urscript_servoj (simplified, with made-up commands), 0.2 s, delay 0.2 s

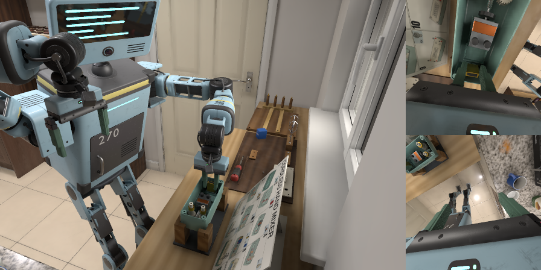R joints 10 138 34 112 143 -90 39, 327 -281 417, 0 0 -100, 0 -100 0, 110. L joints 109 19 -97 89 -87 85 -6, 486 54 119, 0 1 -100, -97 -24 0, 29. Torso joints 483. Base. Camera 870 -595 760, -47 73 -50, 83 55 2
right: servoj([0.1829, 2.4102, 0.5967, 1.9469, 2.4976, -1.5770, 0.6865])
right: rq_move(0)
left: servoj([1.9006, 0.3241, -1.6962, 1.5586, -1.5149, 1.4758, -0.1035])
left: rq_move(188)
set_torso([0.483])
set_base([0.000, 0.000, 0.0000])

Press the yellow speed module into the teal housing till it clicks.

right: servoj([0.1827, 2.4120, 0.5982, 1.9410, 2.4982, -1.5793, 0.6843])
left: servoj([1.8857, 0.3227, -1.7040, 1.5531, -1.5265, 1.4601, -0.1067])
left: rq_move(254)
set_base([0.000, 0.000, -0.0001])
